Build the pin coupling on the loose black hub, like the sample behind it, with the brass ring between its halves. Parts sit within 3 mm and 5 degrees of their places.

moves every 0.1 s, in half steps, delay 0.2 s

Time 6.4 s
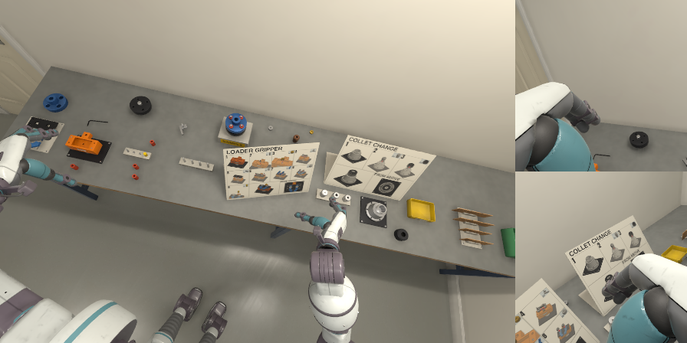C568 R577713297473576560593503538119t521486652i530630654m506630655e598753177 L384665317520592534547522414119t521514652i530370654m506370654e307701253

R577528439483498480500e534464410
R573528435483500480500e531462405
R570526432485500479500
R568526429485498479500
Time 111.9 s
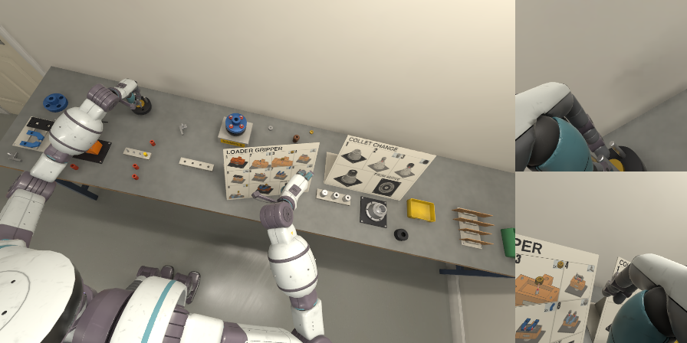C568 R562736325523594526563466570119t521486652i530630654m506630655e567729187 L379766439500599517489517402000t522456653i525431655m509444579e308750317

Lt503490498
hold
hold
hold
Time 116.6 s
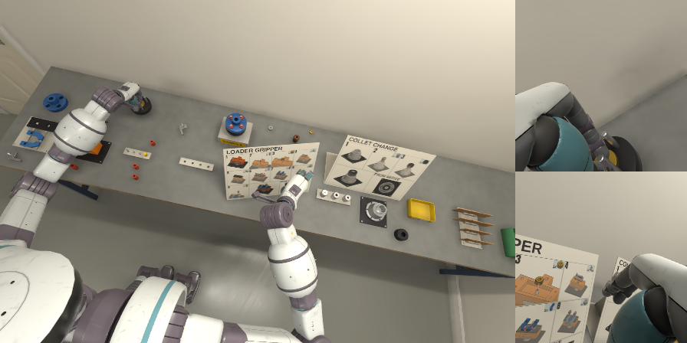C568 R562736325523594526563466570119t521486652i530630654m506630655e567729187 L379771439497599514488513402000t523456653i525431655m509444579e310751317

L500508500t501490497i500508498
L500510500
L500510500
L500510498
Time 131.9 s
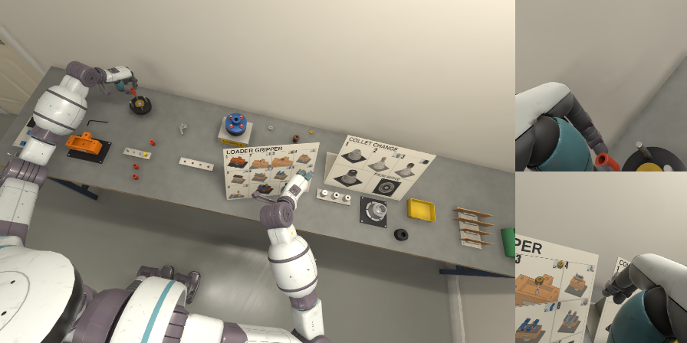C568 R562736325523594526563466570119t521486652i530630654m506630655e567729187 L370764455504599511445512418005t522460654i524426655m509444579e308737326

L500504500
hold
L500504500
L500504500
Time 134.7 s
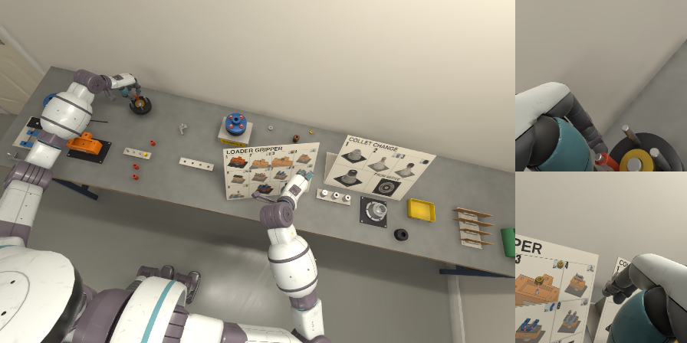C568 R562736325523594526563466570119t521486652i530630654m506630655e567729187 L370776455505599510445511417005t522460653i524426655m509444579e309741325

L500500500
hold
hold
hold
hold
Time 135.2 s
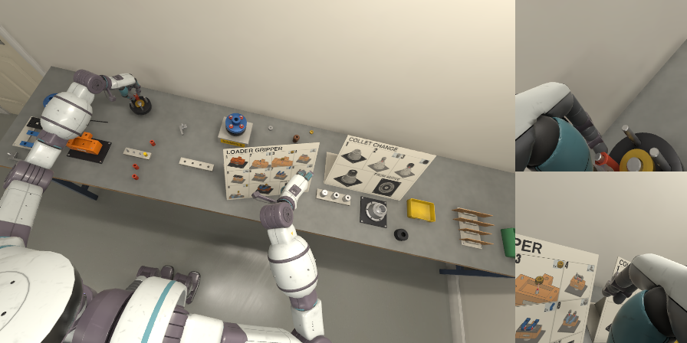C568 R562736325523594526563466570119t521486652i530630654m506630655e567729187 L370776455505599510445511417005t522460653i524425655m509444579e309741325

hold
L500502500t501494498i501506498
Lt500499500i500501500
Lt500501500i500499500
hold
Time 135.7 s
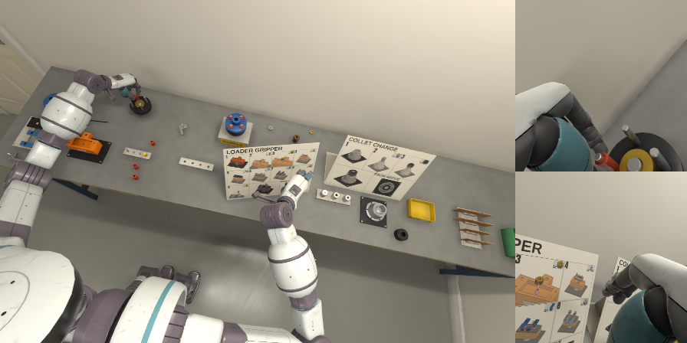C568 R562736325523594526563466570119t521486652i530630654m506630655e567729187 L370776455505599510445511417005t522460653i524425655m509444579e309741325

Lt500501500i500499500
L500500500t500501500
Lt500504500i499496500
Lt500506500i499494500m500500502
Lt500504500m500501509
Lm500501506
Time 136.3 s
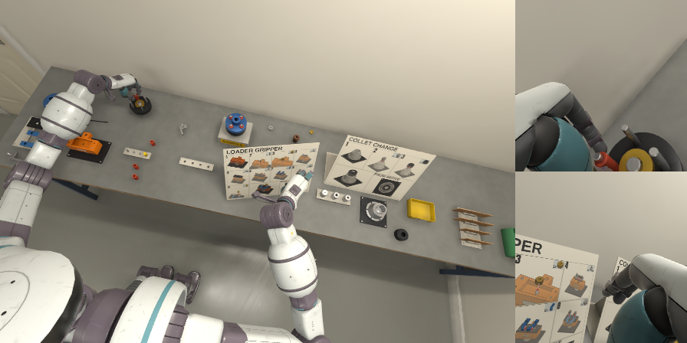C568 R562736325523594526563466570119t521486652i530630654m506630655e567729187 L370776455505599510445511417009t521463654i524422655m509444579e309741325

Lm500503506
Lm500502505
hold
Lt500499500m500500503
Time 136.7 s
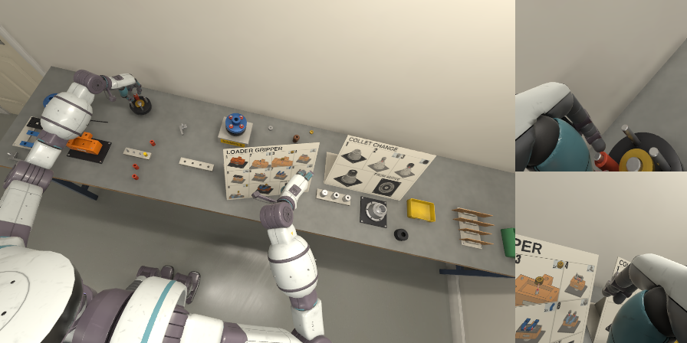C568 R562736325523594526563466570119t521486652i530630654m506630655e567729187 L370776455505599510445511417015t521467654i523417655m509446586e309741325

Lm500499502
L500498500m500499502
Lm500499502
L500494500m500499502
L500488500m500499501
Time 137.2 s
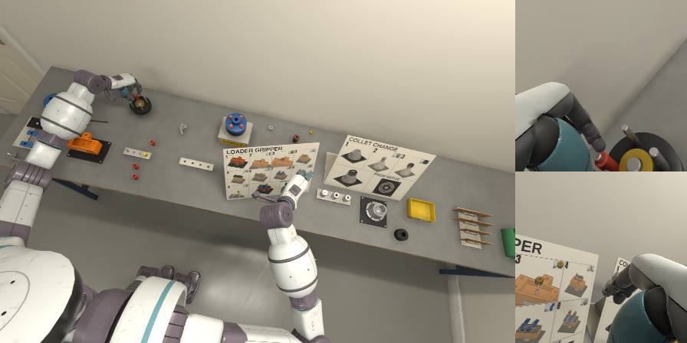C568 R562736325523594526563466570119t521486652i530630654m506630655e567729187 L370776455505599510445511417014t521466654i523417655m509447591e309741325

L500476500
L500464500
L500452500
L500446500
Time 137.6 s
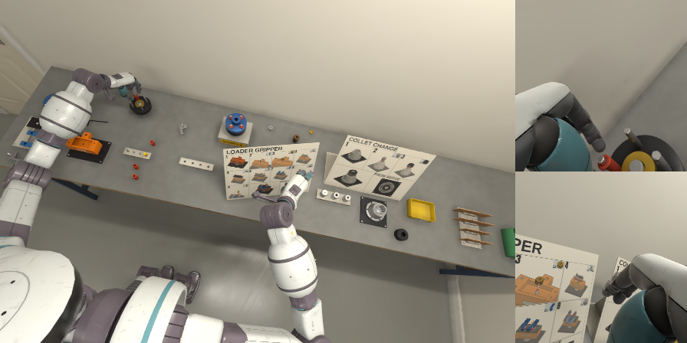C568 R562736325523594526563466570119t521486652i530630654m506630655e567729187 L370773455505599510445511417014t521466654i523417655m509446593e309740325

L500452500
L500468500
L500486500
hold
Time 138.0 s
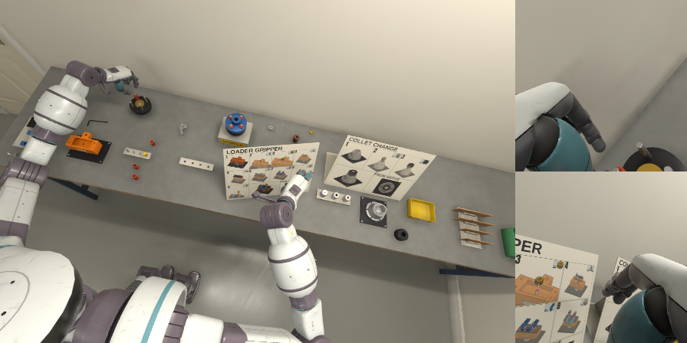C568 R562736325523594526563466570119t521486652i530630654m506630655e567729187 L370763455505599511445511417014t521466654i523417655m509446593e308737327

L500500500
hold
L501498496t500502500i499499500
L502498484500502498500t500505500i499496499
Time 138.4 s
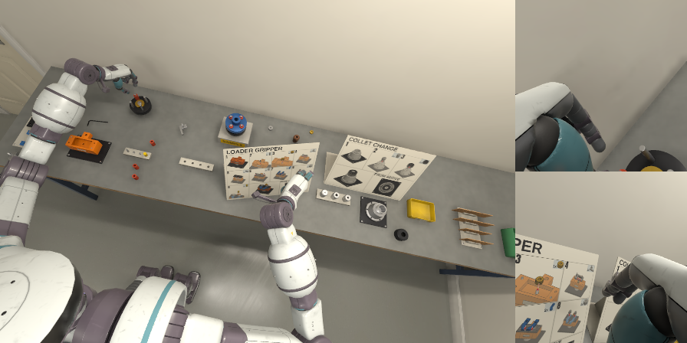C568 R562736325523594526563466570119t521486652i530630654m506630655e567729187 L370761455505599510445511417014t521466654i523417655m509446593e308736327

L502498466503502497500
L503498447505502495500
L503496429508502494500
L505494415511504490500
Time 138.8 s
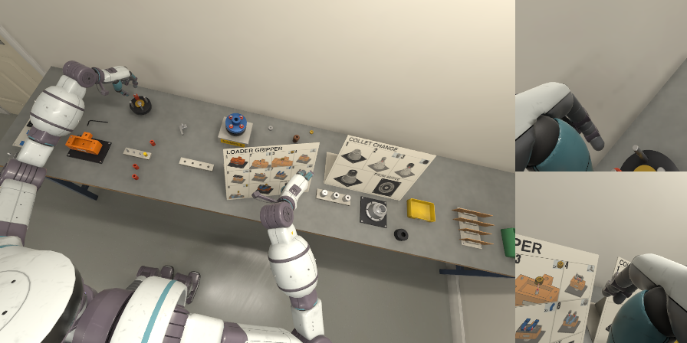C568 R562736325523594526563466570119t521486652i530630654m506630655e567729187 L371761450506599512445513418020t521470654i523414655m509446593e305737325

L506494402513504489500
L505496394511506488500
L507496388506506491500
L509498389503506495500
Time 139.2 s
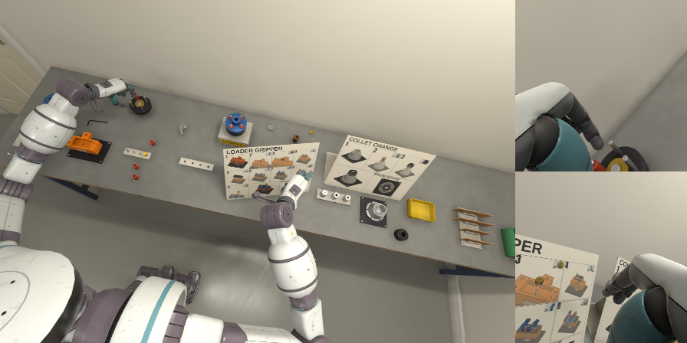C568 R562736325523594526563466570119t521486652i530630654m506630655e567729187 L372760432512597520444524420021t521471654i522413654m509446593e293744311

L509498389
L509500389500506498500
L509502389
L509510389499506498500
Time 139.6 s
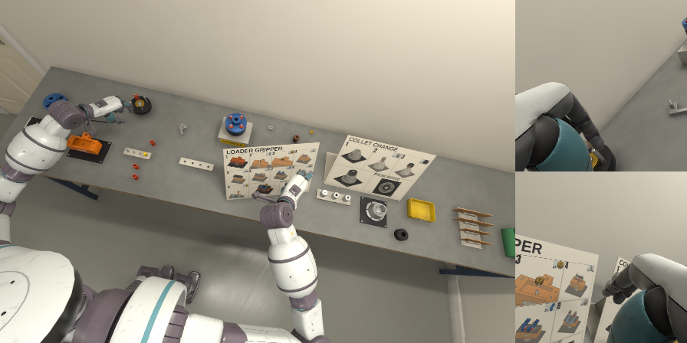C568 R562736325523594526563466570119t521486652i530630654m506630655e567729187 L373759412516596523443528423021t521471654i522413654m509446593e280748295

L508516391499506498500
L508524393
L510530393498504500500
L509534395498506501500
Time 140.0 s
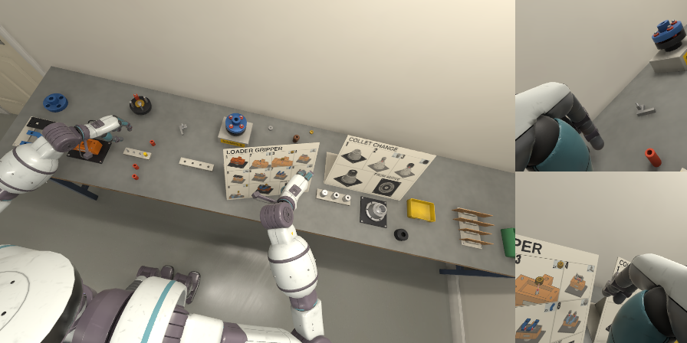C568 R562736325523594526563466570119t521486652i530630654m506630655e567729187 L375761386518595524440530426021t521471654i522413654m509446593e270747281

L508536401496506501500
L508538409496504501500
L507536421496504501500
L505532437498504501500
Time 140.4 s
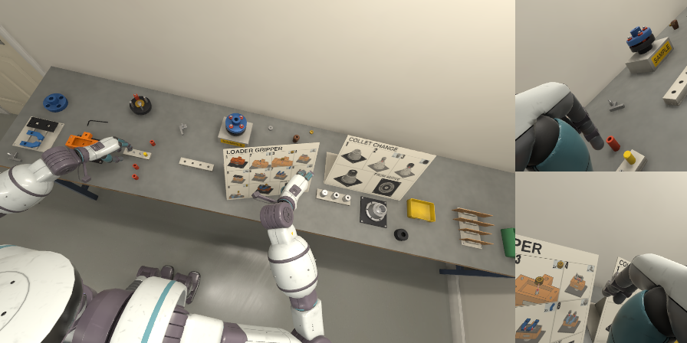C568 R562736325523594526563466570119t521486652i530630654m506630655e567729187 L377768365519596522438529427021t521471654i522413654m509446593e262745267

L504526451
L504520466
L503510478500502500500
hold
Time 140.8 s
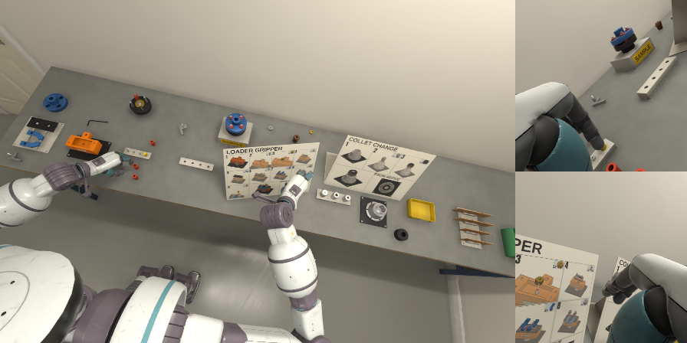C568 R562736325523594526563466570119t521486652i530630654m506630655e567729187 L378774352518596521437528428021t521471654i522413654m509446593e259745257

hold
hold
hold
L507512496
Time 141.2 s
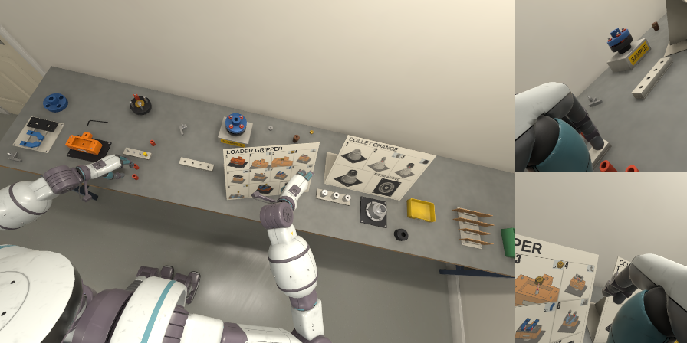C568 R562736325523594526563466570119t521486652i530630654m506630655e567729187 L378775350519596521436528428021t521471654i522413654m509446593e258745255

L513524491
L517538488
L519542488500498500500
L514540493
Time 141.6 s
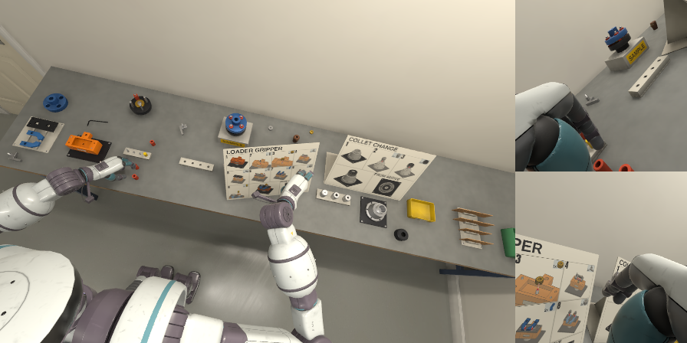C568 R562736325523594526563466570119t521486652i530630654m506630655e567729187 L380778349519596520436528428021t521471654i522413654m509446593e260747254

L505534495
L500528498
L500520498
L500510500
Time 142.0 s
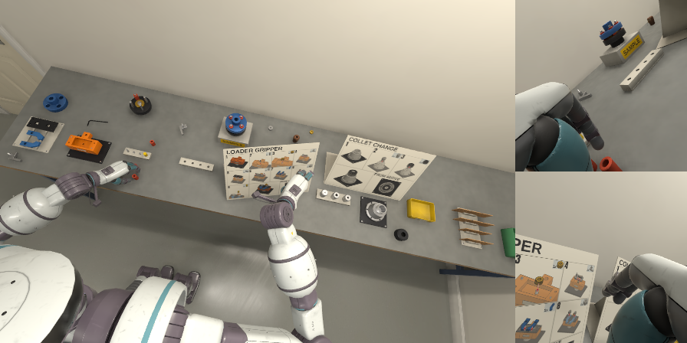C568 R562736325523594526563466570119t521486652i530630654m506630655e567729187 L382786348518596520437527428021t521471654i522413654m509446593e263752251

hold
hold
L500500500
Lt500496500i500501500
Lt500493500i500504501
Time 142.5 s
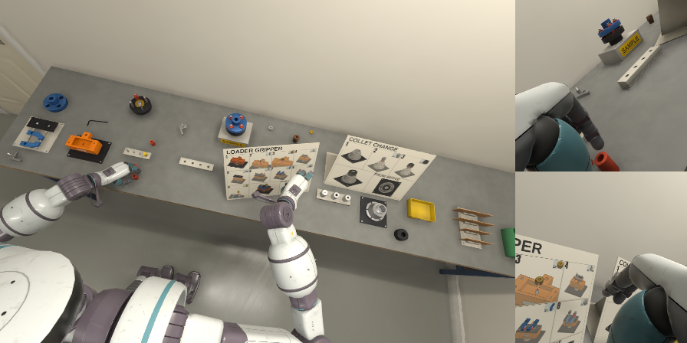C568 R562736325523594526563466570119t521486652i530630654m506630655e567729187 L382788348518596521437528428021t521471654i522413654m509446593e264753250

Lt500493500
Lt500494500i501505500
Lt500495500i501507500
Lt500495500i501507500
Lt500495500i501506500
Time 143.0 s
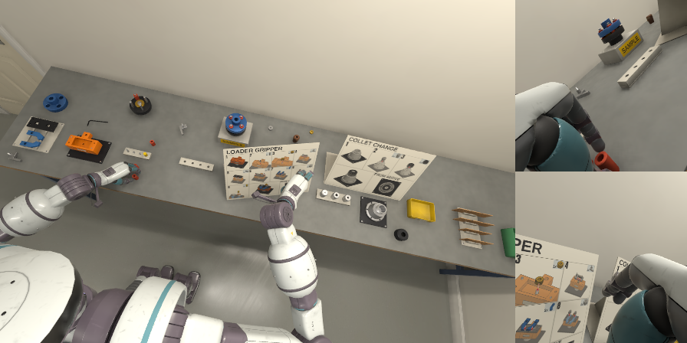C568 R562736325523594526563466570119t521486652i530630654m506630655e567729187 L382788348518596521437528428012t521464654i523417655m509446593e264753250

Lt500499499i500503499
Lt500496498i500506498m500500499
Lt501492497i501509497m500500496
Lt501488497i502511497
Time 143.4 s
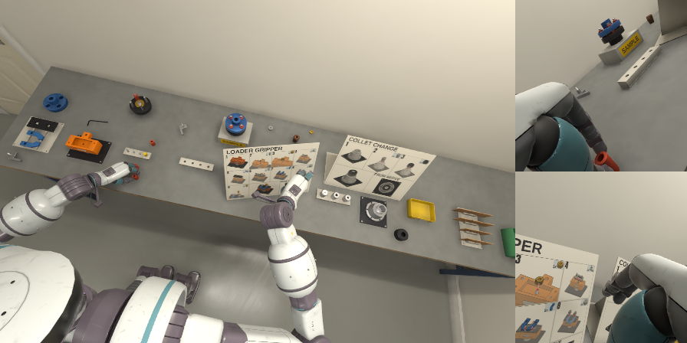C568 R562736325523594526563466570119t521486652i530630654m506630655e567729187 L382788348518596521437528428006t521460654i524423656m509446593e264753250

Lm500500496
Lm500500496
Lm500500496
Lm500500496
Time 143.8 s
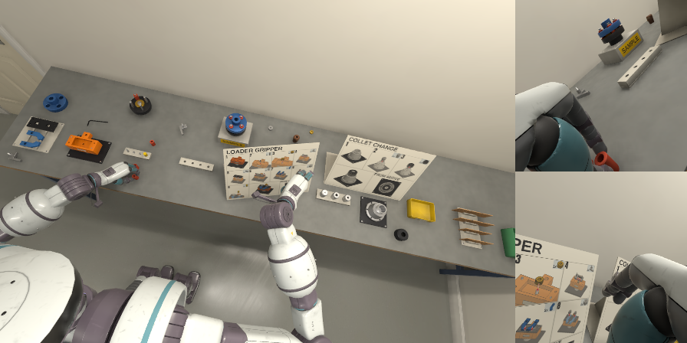C568 R562736325523594526563466570119t521486652i530630654m506630655e567729187 L382788348518596521437528428004t522460653i524425655m509446589e264753250

L500498500
L500490500m500500496
L500480500
L500466500m500500496
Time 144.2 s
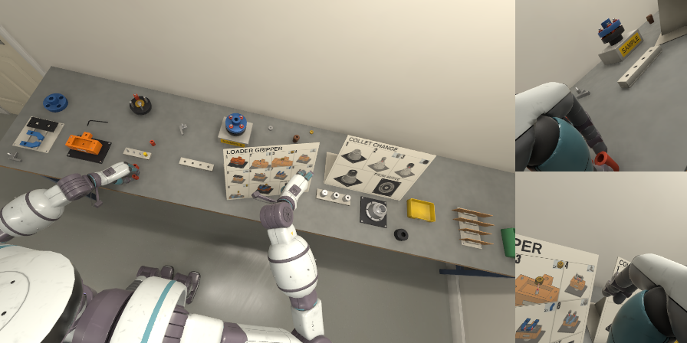C568 R562736325523594526563466570119t521486652i530630654m506630655e567729187 L382788348518596521437528428004t522459653i524425655m509446584e264753250

L500450502
L501432504m500499498
L501424513500496500500
L501422539500490500500
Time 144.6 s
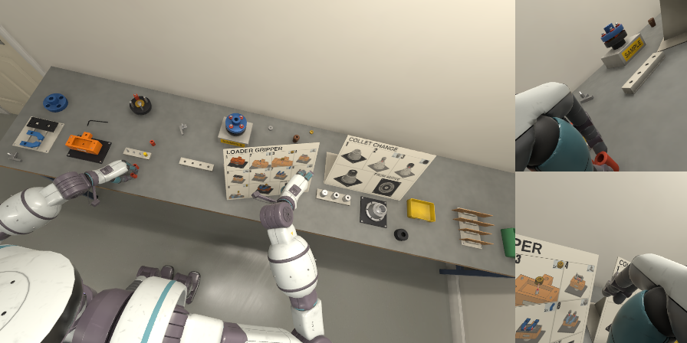C568 R562736325523594526563466570119t521486652i530630654m506630655e567729187 L382781348518596521437528428004t522459653i524425655m509446579e262751252

L500430568500482500500
L500446591500478500500
L502460601502478499500
L501470605504478499500
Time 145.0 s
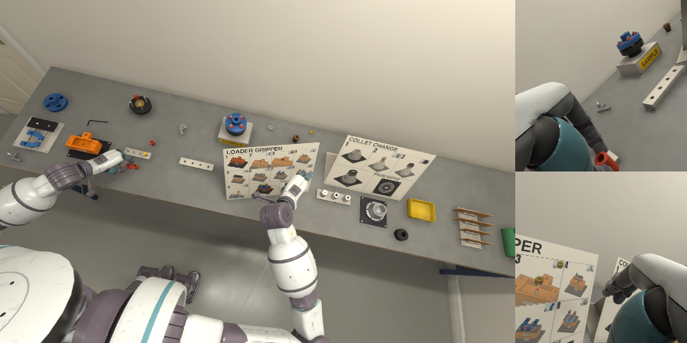C568 R562736325523594526563466570119t521486652i530630654m506630655e567728187 L382765355517596522442528424005t521459653i524425655m509445579e265751263

L501476605502478499500
L501480605502476500500
L502484608502476500500
L502490610501478502500
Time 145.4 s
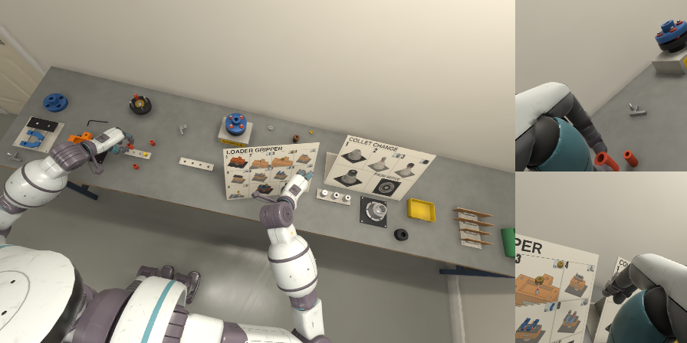C568 R562736325523594526563466570119t521486652i530630654m506630655e567728187 L382758377514596525455529416005t521459653i524425655m509445579e277757278

L502496610501478502500
L500500609501476502500
L500502609502476500500
L500504609500478500500
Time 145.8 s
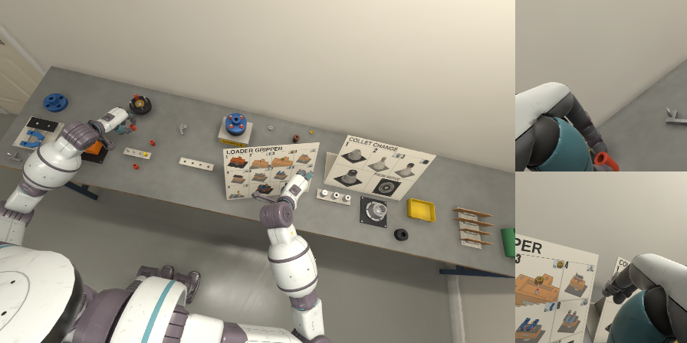C568 R562736325523594526563466570119t521486652i530630654m506630655e567728187 L382756397510596526467528410005t521459653i524425655m509445579e291760292

L502506610500478502500
L501508612497476503500
L502508610493476504500e572474569
L500512601491478504500
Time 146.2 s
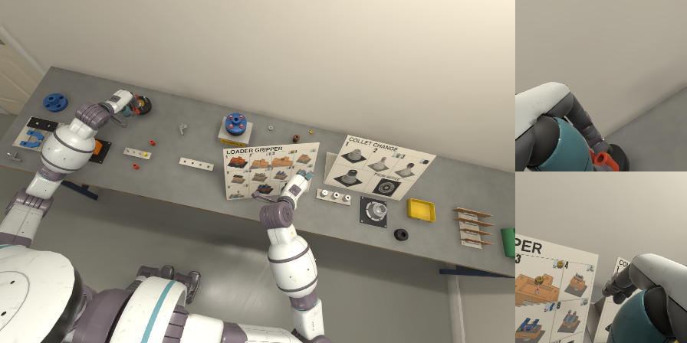C568 R562736325523594526563466570119t521486652i530630654m506630655e567728187 L382756422505596526483526405005t521459653i524425655m509445579e305760306

L500516591491482502500
L499524570493484502500
L500526551498488501500
L499528531500490502500t502490497i501509497
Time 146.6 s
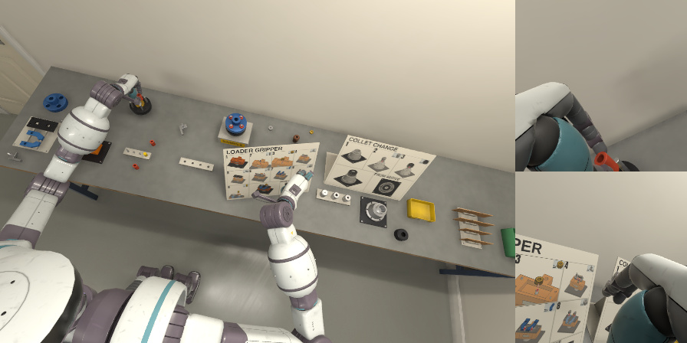C568 R562736325523594526563466570119t521486652i530630654m506630655e567728187 L383758443500598519498519402005t521459653i524425655m509445579e320754320

L499524514
L499516504
hold
hold
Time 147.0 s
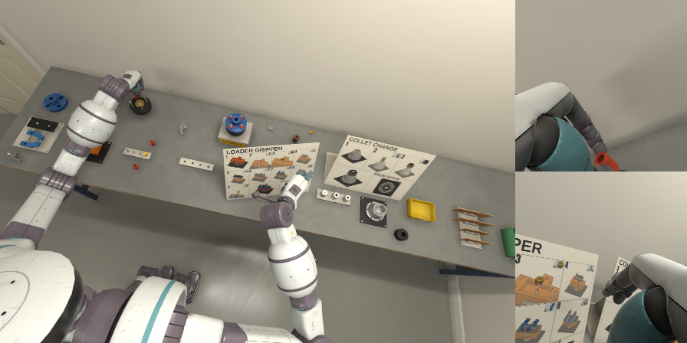C568 R562736325523594526563466570119t521486652i530630654m506630655e567728187 L383763451498599516505516401005t522459653i524425655m509445579e326752324

hold
L500502500500498500500
L500504500
L500506500
